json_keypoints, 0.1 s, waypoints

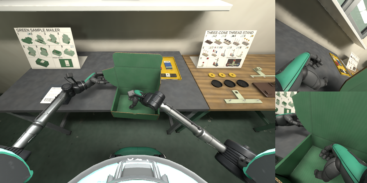R 406 43 819, -8 51 -86, 100 5 -7, 44, tips 15 17 124, 21 76 125, 4 76 125, -13 77 122, -27 79 109. L 554 196 873, 8 -97 -23, -100 -9 0, 42, tips 16 -20 124, 21 -77 125, 4 -78 125, -13 -77 122, -27 -79 109. Base. Head 0 47. Camera 125 0 1305, 60 0 -80, 0 -100 0
{"right": {"points": [416.6, -18.6, 921.2, 374.6, 41.2, 820.8, 438.2, 44.3, 816.4], "thumb": [15.2, 17.3, 124.2], "index": [20.8, 76.5, 125.4], "middle": [3.9, 75.9, 125.2], "ring": [-12.5, 76.8, 122.0], "little": [-27.5, 78.8, 109.5]}, "left": {"points": [544.2, 312.2, 900.9, 523.3, 193.1, 873.3, 585.4, 198.5, 873.5], "thumb": [15.7, -19.9, 124.1], "index": [21.0, -76.6, 125.3], "middle": [4.4, -77.8, 124.9], "ring": [-12.6, -77.5, 121.9], "little": [-27.4, -78.8, 109.3]}, "base": [0.0, 0.0, 0.000], "head": [0.000, 0.819]}

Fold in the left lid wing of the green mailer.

{"right": {"points": [417.2, -23.3, 907.1, 374.7, 37.7, 807.8, 437.7, 41.1, 803.1], "thumb": [15.0, 17.5, 124.2], "index": [20.9, 75.7, 125.5], "middle": [3.6, 76.8, 125.5], "ring": [-12.8, 77.2, 121.9], "little": [-27.4, 79.4, 109.4]}, "left": {"points": [543.3, 307.9, 933.2, 519.7, 187.7, 914.6, 581.4, 191.5, 914.9], "thumb": [14.7, -18.2, 123.9], "index": [21.0, -75.5, 125.8], "middle": [4.4, -75.1, 124.8], "ring": [-12.6, -76.1, 121.9], "little": [-27.3, -77.7, 109.4]}, "base": [-0.1, 0.0, 0.000], "head": [0.000, 0.818]}
